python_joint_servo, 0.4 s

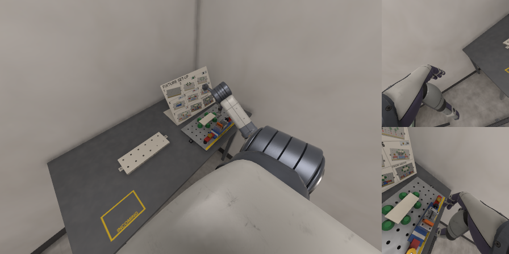R joints -7 38 27 115 3 -110 68, 361 -579 202, 1 -1 -100, 2 -100 1, 60, tips 15 9 124, 24 84 126, 6 84 125, -10 40 66, -22 39 59. L joints -33 71 82 117 89 -103 9, 332 511 484, 0 0 -100, -100 0 0, 96, tips 15 12 123, 21 -106 124, 4 -106 125, -13 -107 122, -28 -104 102. Torso joints 873. Base. Head -45 50. Camera 104 -54 721, 45 -45 -77, -71 -71 0
right.servo_j([-0.117, 0.666, 0.465, 2.015, 0.060, -1.914, 1.190])
right.gripper.move(0.060)
right.move_thumb(0.015, 0.009, 0.124)
right.move_index(0.024, 0.084, 0.126)
right.move_middle(0.006, 0.084, 0.125)
right.move_ring(-0.010, 0.040, 0.066)
right.move_little(-0.022, 0.039, 0.059)
left.servo_j([-0.574, 1.237, 1.435, 2.049, 1.560, -1.798, 0.150])
left.gripper.move(0.096)
left.move_thumb(0.015, 0.012, 0.123)
left.move_index(0.021, -0.106, 0.124)
left.move_middle(0.004, -0.106, 0.125)
left.move_ring(-0.013, -0.107, 0.122)
left.move_little(-0.028, -0.104, 0.102)
torso.move(0.873)
base.move(0.000, 0.000, 0.000)
head.move(-0.784, 0.874)

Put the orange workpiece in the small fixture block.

finish()
